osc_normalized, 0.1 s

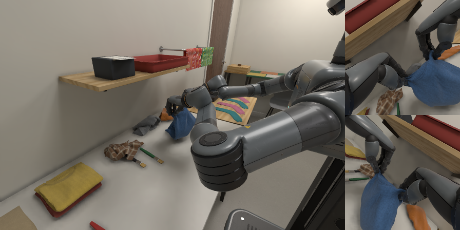R 598 -60 983, 34 23 -91, 84 36 40, 0, tips 15 38 123, 24 55 126, 6 51 125, -13 48 121. L 601 50 985, 36 -17 -92, -90 20 -39, 0, tips 16 -36 124, 24 -50 125, 6 -51 127, -13 -47 121. Base. Camera 232 672 1317, 47 -77 -43, -85 -53 2

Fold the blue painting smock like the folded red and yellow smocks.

[-0.024, 0.001, 0.064, 0.010, -0.021, -0.012, 1.00, 0.000, 0.000, 0.000, 0.000, 0.000, 0.000, 0.000, 0.000, 0.000, 0.000, 0.000, 0.000, -0.027, 0.001, 0.063, -0.005, -0.021, -0.006, 1.00, 0.000, 0.000, 0.000, 0.000, 0.000, 0.000, 0.000, 0.000, 0.000, 0.000, 0.000, 0.000, 0.000, 0.000, 0.000]
